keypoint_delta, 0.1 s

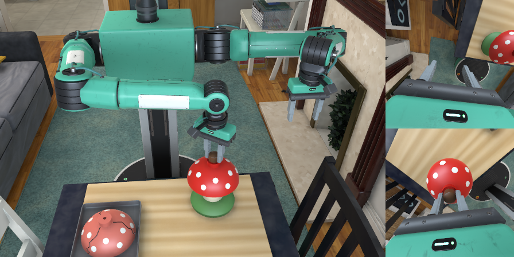R 55 698 773, 0 100 0, -85 0 52, 31. L 322 606 844, 0 100 -1, -100 0 -7, 66. Base. Camera 908, -1 61 79, 100 1 0

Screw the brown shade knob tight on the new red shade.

R499501499466499510533499491 L500500500500500500500500500 B500500500
